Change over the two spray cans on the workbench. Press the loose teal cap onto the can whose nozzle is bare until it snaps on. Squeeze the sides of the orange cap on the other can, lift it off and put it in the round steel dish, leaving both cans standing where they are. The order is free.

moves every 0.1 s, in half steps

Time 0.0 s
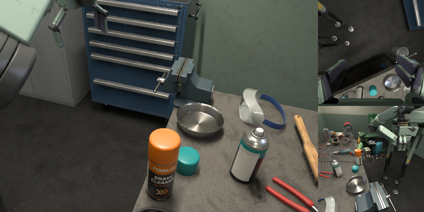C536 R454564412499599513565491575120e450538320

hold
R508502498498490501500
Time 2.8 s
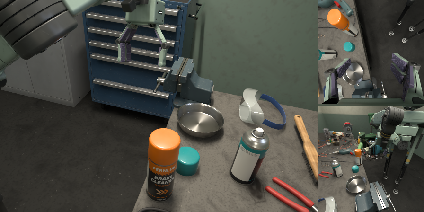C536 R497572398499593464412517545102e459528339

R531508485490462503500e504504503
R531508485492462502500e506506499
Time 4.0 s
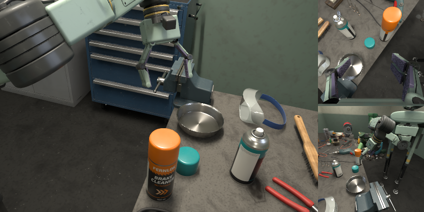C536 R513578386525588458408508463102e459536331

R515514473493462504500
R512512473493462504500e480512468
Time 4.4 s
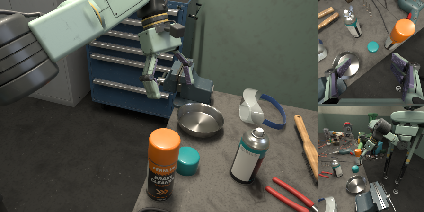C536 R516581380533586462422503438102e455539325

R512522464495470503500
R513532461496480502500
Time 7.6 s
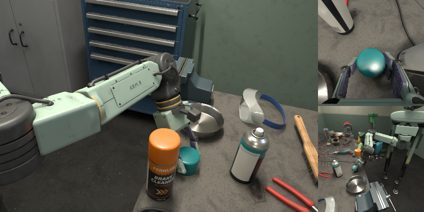C536 R528622362536586464429500429064e452562312

R506442499500486500500
R511418499500476500500e474462489
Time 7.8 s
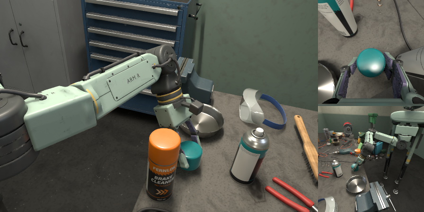C536 R529615361538586466434500425064e451560311

R515414499500466500500e468462488
R520412496500462500500e467468486
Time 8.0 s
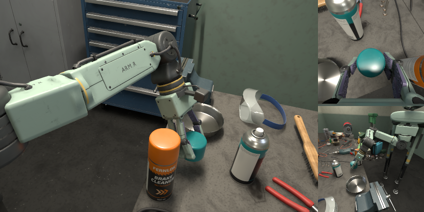C536 R531606361542586471444500417064e448556310

R523412496500460500500e470476487
R525412495500460500500e476482490
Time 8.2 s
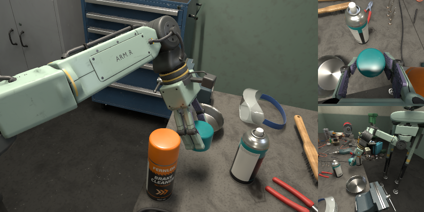C536 R533597361546586477456500410064e445553309

R526418497500462500500e483486493
R527422495500464500500e485488494
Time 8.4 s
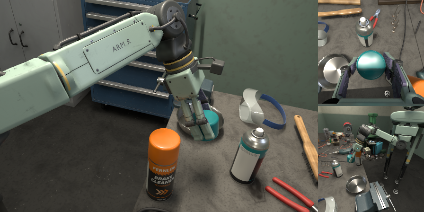C536 R536589361548586484469500405064e443551308

R523432496501468497500e492492498
R519448497501474497500e495494498
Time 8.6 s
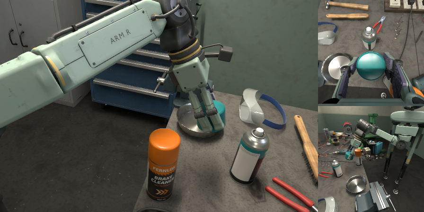C536 R538582360550586490479500402064e442550308

R512464498500482500500
R508482498
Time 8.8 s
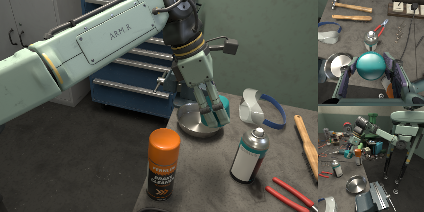C536 R539579360550586492485500401064e442550308

hold
R501500502
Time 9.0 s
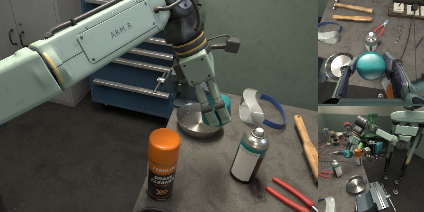C536 R539579360550586492485500401064e442550308

hold
hold
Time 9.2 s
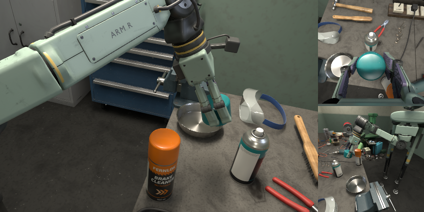C536 R539578360550586492485500401064e442550308

hold
R525500495
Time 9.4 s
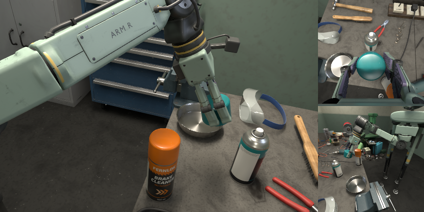C536 R540578360550586492485500401064e442550308

R553500492
R572500490
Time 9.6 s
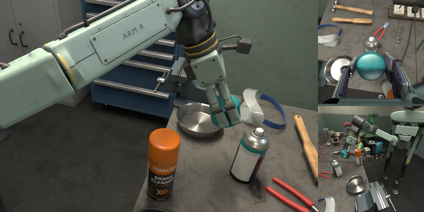C536 R546578359550586493485500401064e445550310

R574500489
R571498488
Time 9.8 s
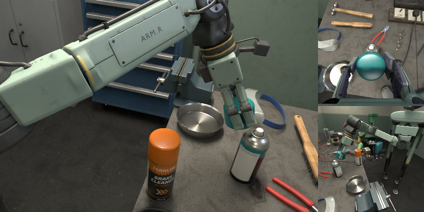C536 R554578358550586493485500401064e450551313

R565500490e535500531
R557508492e528502526
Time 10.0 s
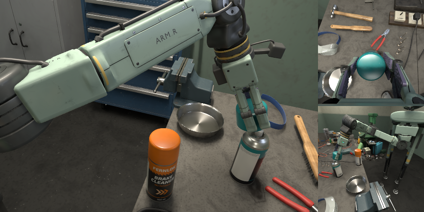C536 R560579357550586493485500401064e454551317

R549514494
R534526495
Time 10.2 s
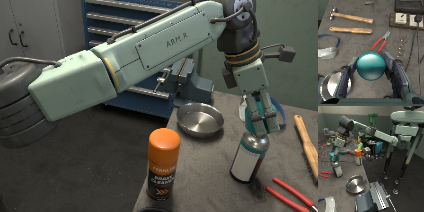C536 R565580356550586493485500401064e457552319

R519532497
R509534500
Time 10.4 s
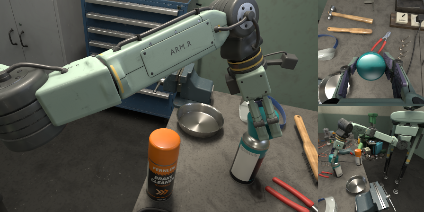C536 R566584356550586492485500401064e458554320

R503530501
R500524500
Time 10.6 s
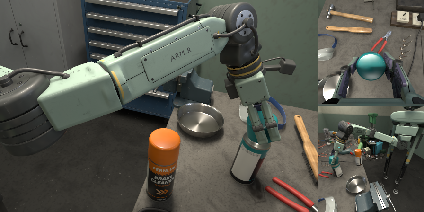C536 R566587356550586492485500401064e458556319

R500522500
R502522499
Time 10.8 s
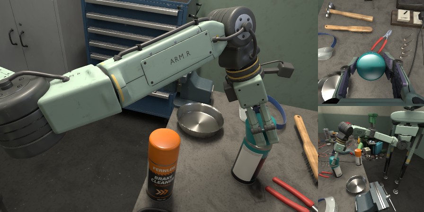C536 R566588356550586492485500401064e458557319

R502520499
R502522499
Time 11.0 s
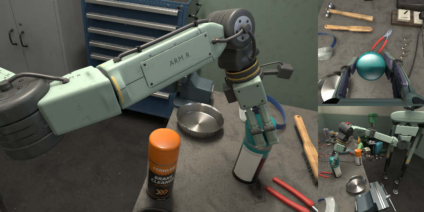C536 R566589356550586492485500401064e458557319

R502526499
R502524499e494504494
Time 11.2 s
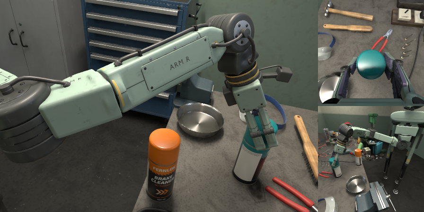C536 R567590356551586492485500401064e458558318

hold
R500508500500498500500
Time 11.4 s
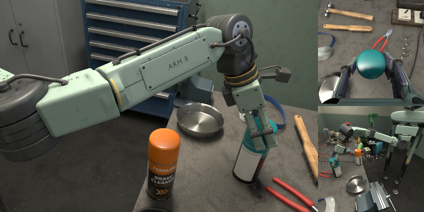C536 R566590356551586492485500401064e458557318

R500502500
R500494500
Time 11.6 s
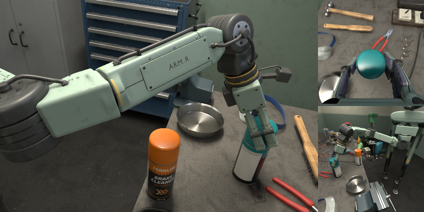C536 R566590356551586493486500401064e458557318

R500488500
R502486499
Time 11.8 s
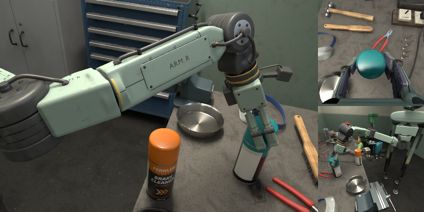C536 R567589356551586493486500401064e458557318

hold
hold
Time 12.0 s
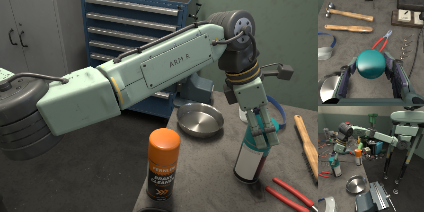C536 R567589356551586493486500401064e458557318

hold
R498500501
R498504501500500500518
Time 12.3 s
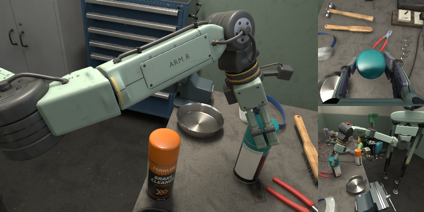C536 R567589356551586493486500401064e458557318

hold
hold
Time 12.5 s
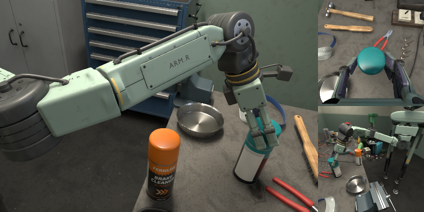C536 R567589356551586493486500401071e458557318

hold
hold
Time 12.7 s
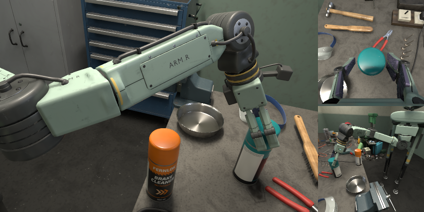C536 R566589356551586493486500401082e458557318

hold
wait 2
R495474498
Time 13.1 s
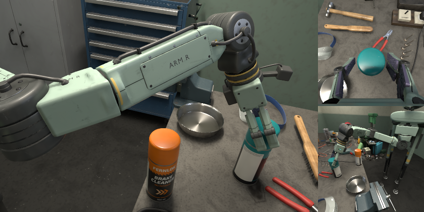C536 R566589356551586493486500401082e458557318

R482448496
R456434490500502500500e472464486
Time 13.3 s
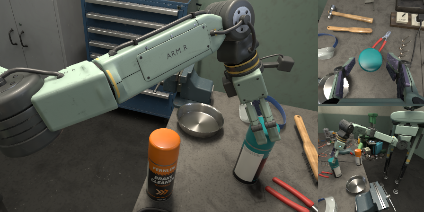C536 R564583355551586493486500401082e457555318

R430442484501502502500e451464470
R412458480501506506500e443472463
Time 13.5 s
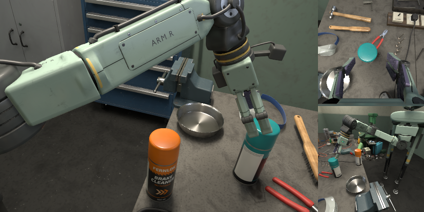C536 R556577354551586492485500401082e452551315

R400474475503508510507e437480459
R395490475502510512500e435486460
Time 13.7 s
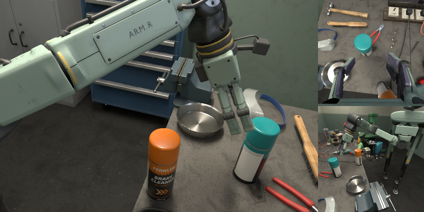C536 R545575351548588491481501402085e446549311

R395496475503512514512e437490464
R397496479503512514500e439492467
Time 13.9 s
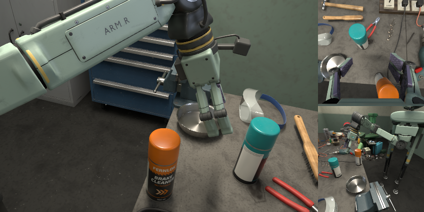C536 R535575349543590490477500403094e439548307

R398498476503510514505e435494469
R408498477502510512500e441494475
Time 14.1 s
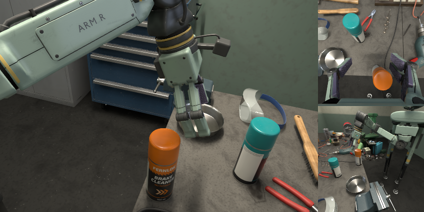C536 R525574346540591490474500403099e432547304

R416498480502510512500e445496478
R431498486503508510500e457498485
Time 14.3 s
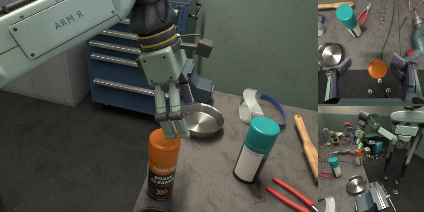C536 R516574345536593489471500404099e426547302

R442500486502506508500e463500486
R458500491501504506500e472500490
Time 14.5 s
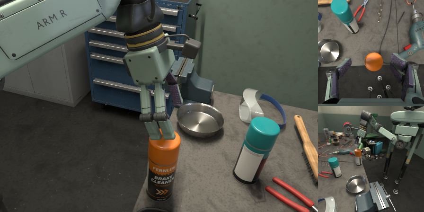C536 R511574343534593489469500405099e422547300

R469500494501502506500
R483500498
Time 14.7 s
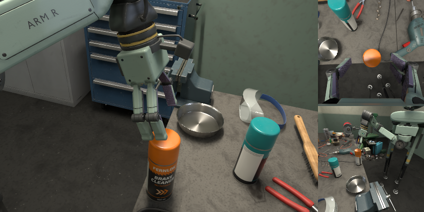C536 R508574343533594489468500405099e420547299

R495500498
hold
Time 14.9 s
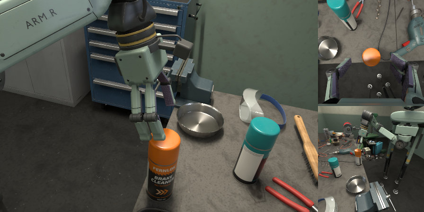C536 R508574343532594489468500405099e420547299

R500500500500502500500
R500500500
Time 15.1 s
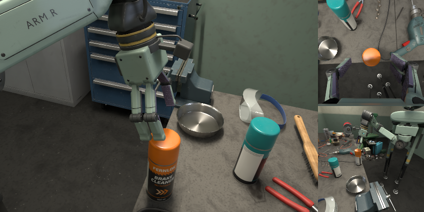C536 R508574343532594489468500405099e420547299

R500500500500500500500
R502504499501500502500
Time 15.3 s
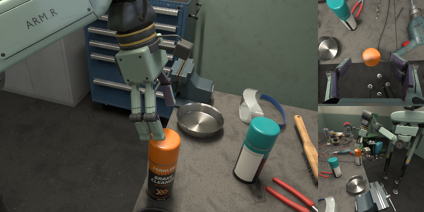C536 R508574343532594489468500405099e420547299

R508520498505500513500
R514538497508500527495
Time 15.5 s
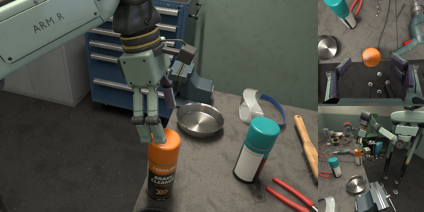C536 R509576343527596491468500405099e421547300

R514552497512500534500e551512513
R508556498513500536484e549514514
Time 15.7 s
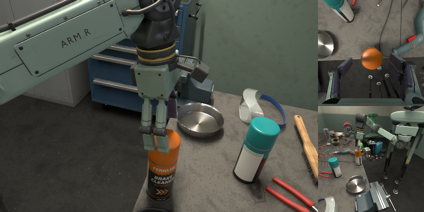C536 R510582342514599495468500405093e427549301

R501554497510500531500e537520509
R500550500508500523486e528522505
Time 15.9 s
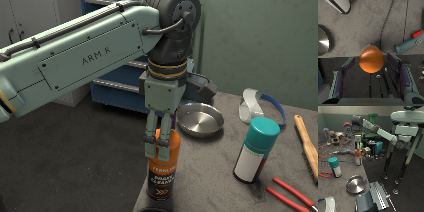C536 R510587342503600499468500405081e431551302

R500542500504500511500
R500530500
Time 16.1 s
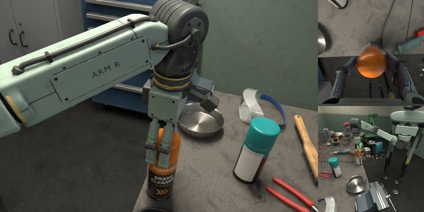C536 R510591342500600500468500405076e433553302

R498516501
hold
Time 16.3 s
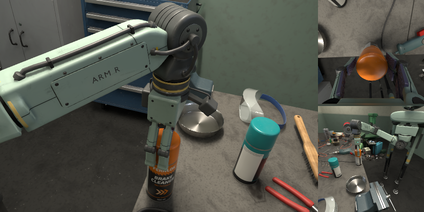C536 R510593342500600500468500405076e433554302

R500500500500500500500
R502500499500500500485
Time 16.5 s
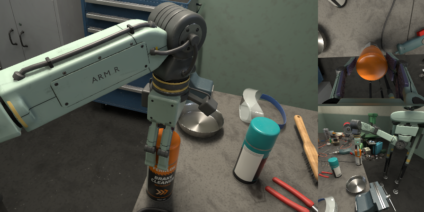C536 R510593342500600500468500405076e433554302

hold
R500500500
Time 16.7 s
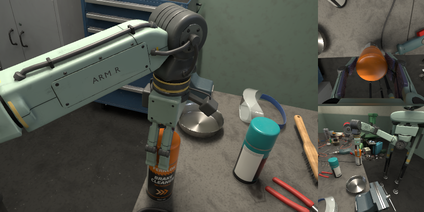C536 R510593342500600500468500405068e433554302

hold
hold
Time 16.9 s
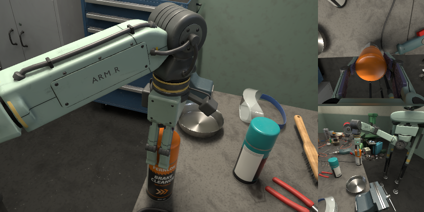C536 R510593342500600500468500405065e433554302

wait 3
R500506500
R500514500
R500520500
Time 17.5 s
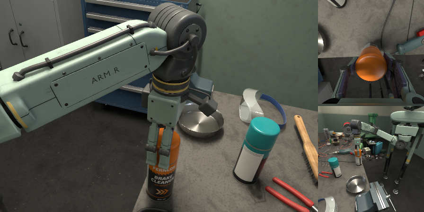C536 R510593342501600500468500405065e433554302

R501524502501500502490
R499522503
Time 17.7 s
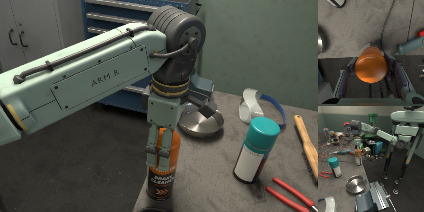C536 R510594342500600499468500405065e433555302

hold
hold
